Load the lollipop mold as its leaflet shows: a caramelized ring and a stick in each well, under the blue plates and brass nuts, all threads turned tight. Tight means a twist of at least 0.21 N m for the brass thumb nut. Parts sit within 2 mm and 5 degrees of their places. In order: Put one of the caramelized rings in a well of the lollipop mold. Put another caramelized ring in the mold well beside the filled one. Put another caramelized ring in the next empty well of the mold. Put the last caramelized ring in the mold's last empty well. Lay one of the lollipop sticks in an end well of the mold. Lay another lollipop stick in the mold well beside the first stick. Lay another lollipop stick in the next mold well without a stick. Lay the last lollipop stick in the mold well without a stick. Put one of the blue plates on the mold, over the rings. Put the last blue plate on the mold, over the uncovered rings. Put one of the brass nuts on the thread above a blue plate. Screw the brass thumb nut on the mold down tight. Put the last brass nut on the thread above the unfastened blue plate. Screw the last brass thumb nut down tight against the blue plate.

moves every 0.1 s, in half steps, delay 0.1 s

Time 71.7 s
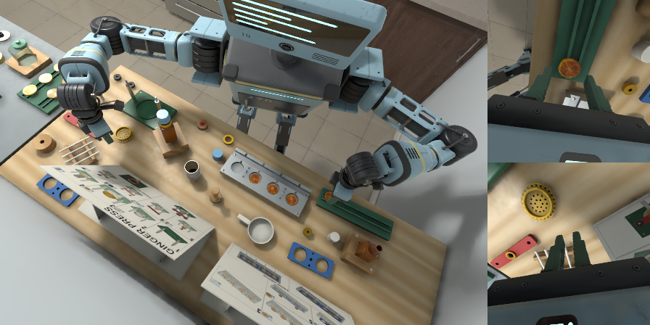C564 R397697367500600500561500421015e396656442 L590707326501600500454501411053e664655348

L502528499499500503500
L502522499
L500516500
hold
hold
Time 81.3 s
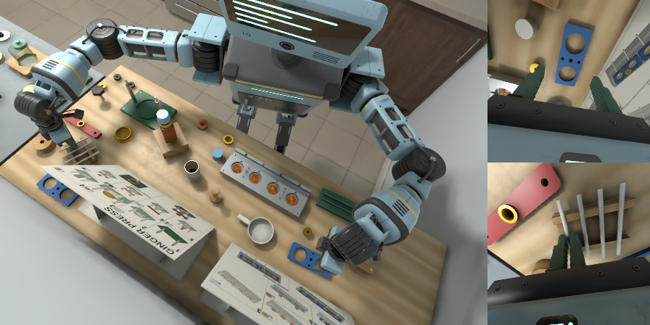C564 R359714370500600500560500420006e396655437 L569697274500600500457500410075e628650325

hold
hold
R500492500
R499478498
R501458497500500500505
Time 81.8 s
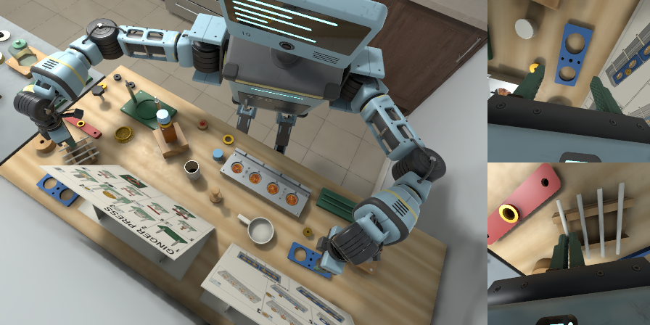C564 R359712370500600500560500420005e396655437 L569697274500600500457500410075e628650325

R505436497500498500500
R517414494500496500500
R534400486500494500500
R554402477500492500500
R578414469502492499500
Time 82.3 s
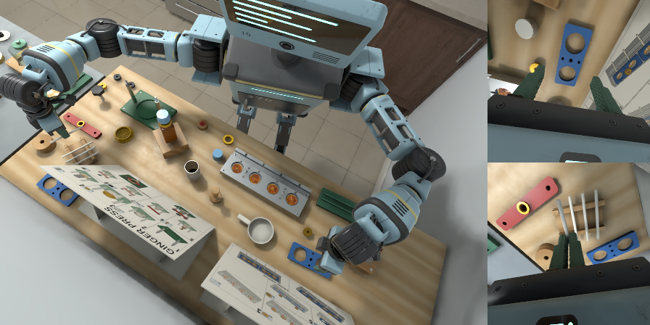C564 R364692368500600499563499422005e396653436 L569697274500600500457500410075e628650325

R595434463502492499500
R606454458502494499500
R612472457500494500500
R616486454500492500500
R616496454501492497500e502484458 Le502500499
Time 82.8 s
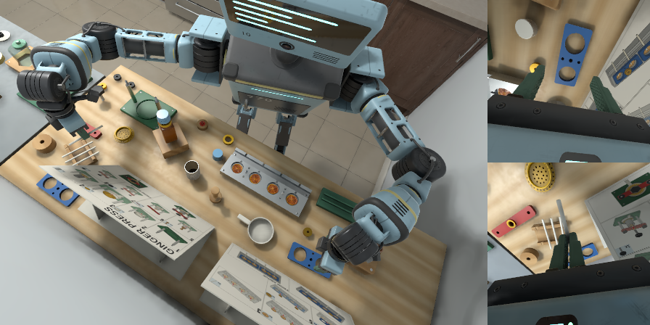C564 R391678358499600500568501426005e395651430 L569697274500600500457500410075e628650325

R617500453501492497500
R618500458499494498500
R620502461499494498500
R620502468501492497500
R624500478501492497500e513478439
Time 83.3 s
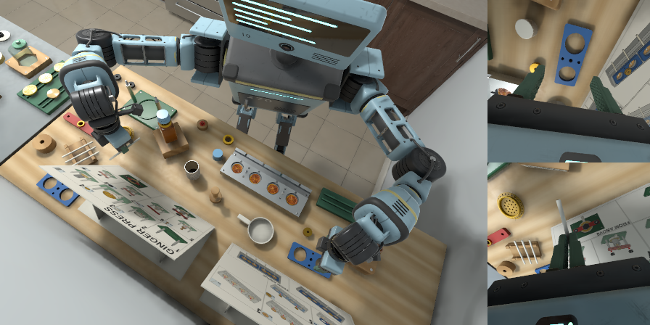C564 R422678347499600500572501431005e396647416 L569697274500600500457500410075e628650325

R624500490499492498500e517474442
R624500501499494498500e519476440 Le503492501
R625502513502494499500e524476437
R623500521502492499500
R622502527499492498500
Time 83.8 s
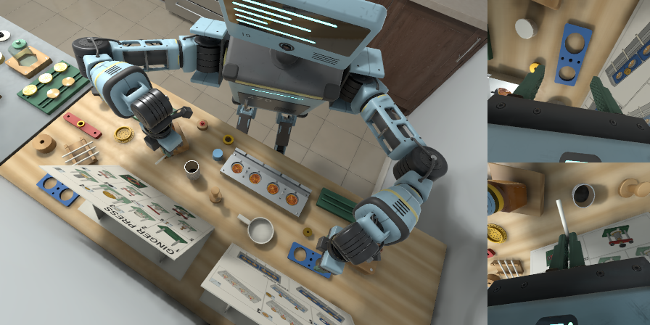C564 R456678347499600500577501436005e401640399 L569697274500600500457500410075e628648325

R621504529499492498500
R620510532501494497500e549468428
R620516532502494499500
R617524530502492499500
R615536528501492497500
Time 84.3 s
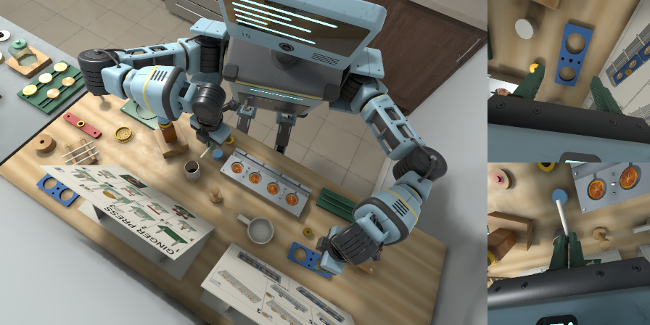C564 R488680355499600500581501441005e414633380 L569697274500600500457500410075e628649325

R607552526499492498500e580496420
R594570525499492498500e584508427
R572580520499494498500
R546582513501494497500
R522572505
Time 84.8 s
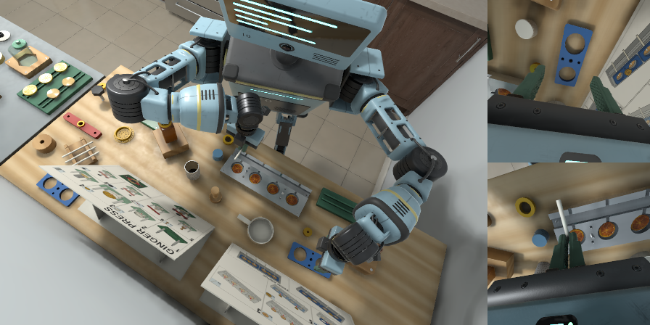C564 R512697362499600500585501447005e435634360 L570697274500600500457500410075e628649325

R507554500500498500500
R502530499
R500512500
R500502500
hold
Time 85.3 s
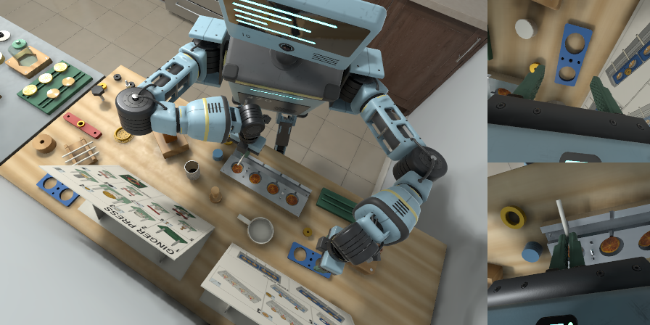C564 R514707362500600500585501448005e438641356 L569697274500600500457500410075e628649325

hold
R499510498
R498520497499502498500
R498526497
R497526499e502508499
R499520498e502504499
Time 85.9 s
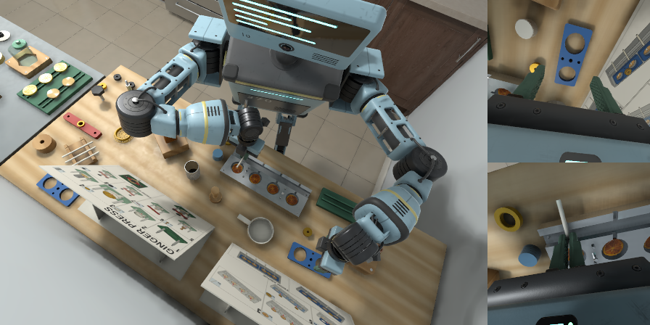C564 R513711361500600500585500447005e438644356 L569697274500600500457500410075e628649325

R500514500
R500508500
hold
hold
R500500500500500500510
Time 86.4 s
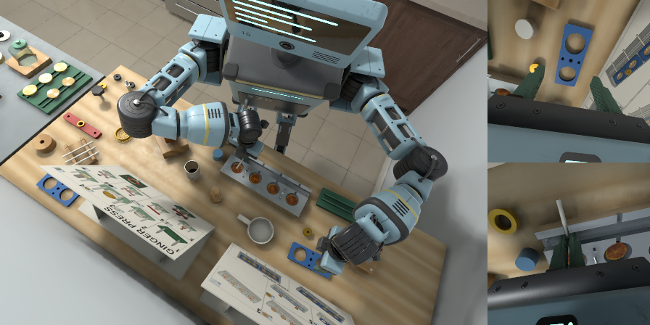C564 R513714361501600500585500447005e438645355 L569697274500600500457500410075e628648325

hold
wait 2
R500498500
R500486500
R497468499
R492444498500502500500
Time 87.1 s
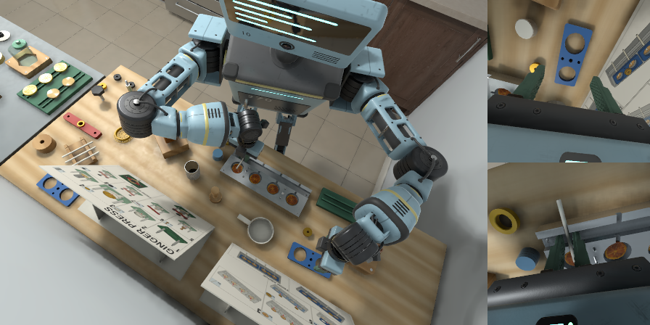C564 R513713361501600500585500447015e438644356 L569697274500600500457500410075e628648325

R482426497500504500500
R454418494500506500500
R424422489501508502500
R398438485501508502500e408478587
R384458482500508500500
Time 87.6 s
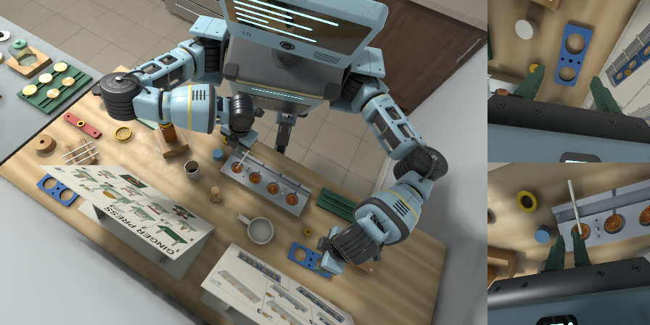C564 R504694360500600500583500444015e427635365 L569697274500600500457500410075e628648325

R378476483500508500500
R375488483500508500500
R372498482501508502500e435530603
R372500482501508502500e451526598
R373502484499508503500e459528595
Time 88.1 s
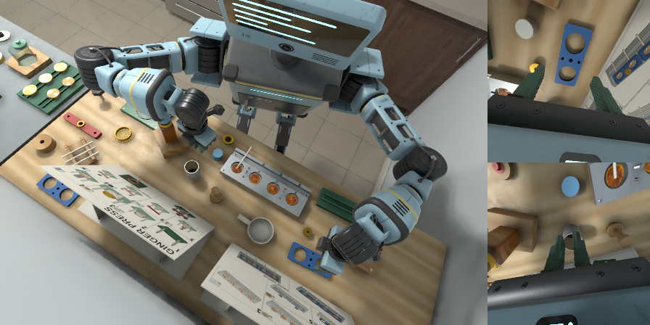C564 R471688355501600500578499438015e404640392 L569697274500600500457500410075e628649325

R371502488499508503500e467530590
R370502493499508503500e477524583
R371502499501508502500
R372504504501508502500
R371502509499508503500
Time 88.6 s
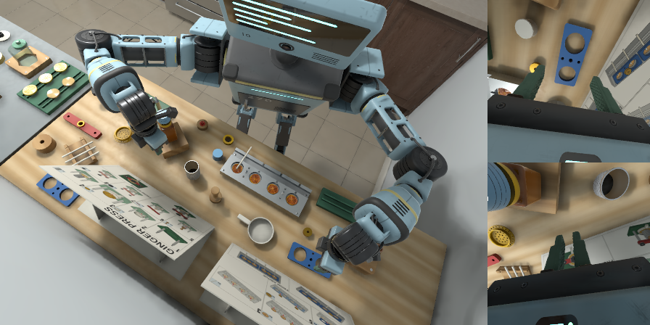C564 R437688353501600500574500432015e396647416 L569697274500600500457500410075e628649325

R372502515499508503500
R373502520499510503500
R372502523501510502500
R373502524501508502500
R373506524499508503500
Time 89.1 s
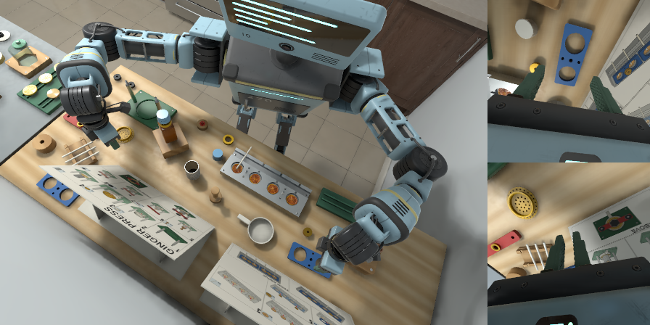C564 R403688358501600500568499427015e395652431 L569697274500600500457500410075e628649325

R375514523499508503500
R379530523501508502500
R387544520501508502500
R414562514499506503500
R446570508499506503500
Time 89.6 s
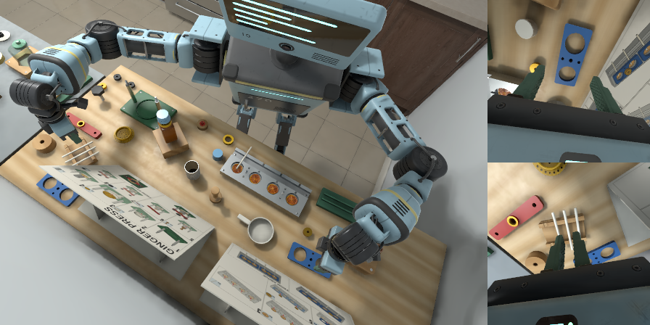C564 R371693364501600500562499422015e395654435 L569697274500600500457500410075e628649325

R474562505
R491544501
R497522499501500502500
hold
R501500497
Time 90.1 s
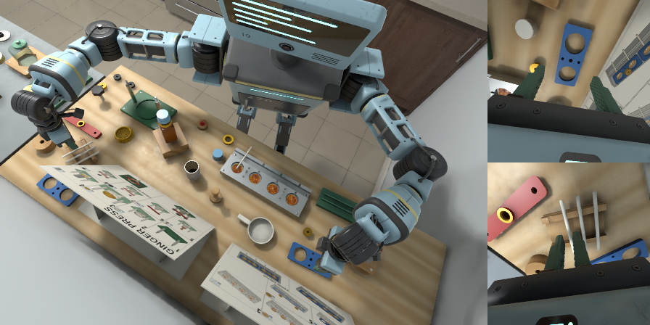C564 R364706365500600500560500420015e395655435 L569697274500600500457500410075e628649325

hold
hold
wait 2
R500502500
hold
hold
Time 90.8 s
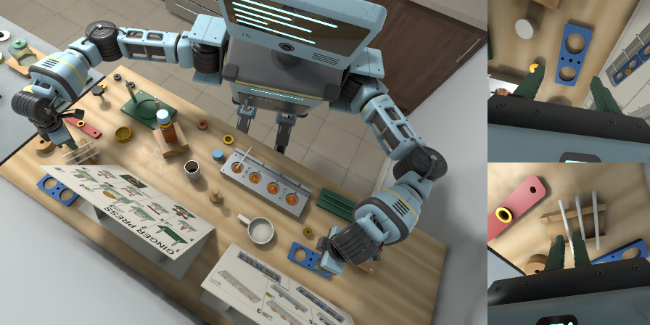C564 R364707365500600500560500420015e395655435 L569697274500600500457500410075e628649325

hold
R499510498
R497520499
R494526499
R494526499
R499524498
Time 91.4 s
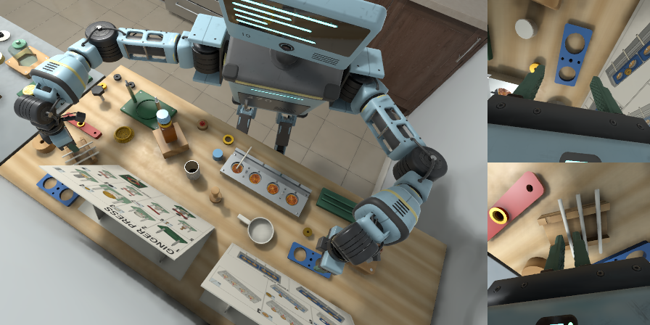C564 R363711365500600500560500420015e395655434 L569697274500600500457500410075e628649325

R500518500
hold
R500502500
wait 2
R500500500500500500496
hold
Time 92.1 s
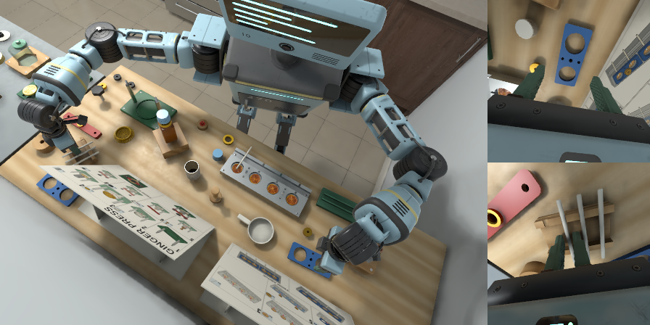C564 R363714365500600500560500420015e395656434 L569697274500600500457500410075e628649325

R500500500500500500496
R500500500500500500497
hold
R500500500500500500497
hold
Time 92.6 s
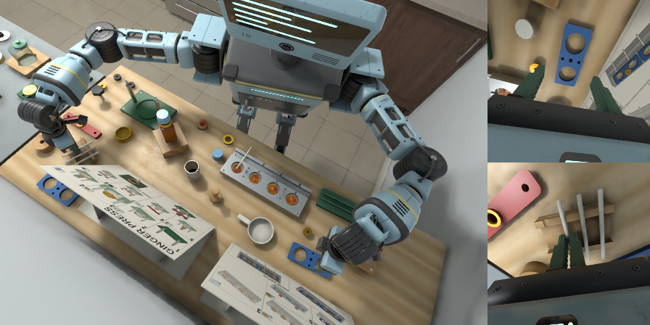C564 R363714365500600500560500420005e395656434 L569697274500600500457500410075e628649325

hold
R500492500500500500505
R500478500
R502456499
R508436497500498500500
R525418494500496500500
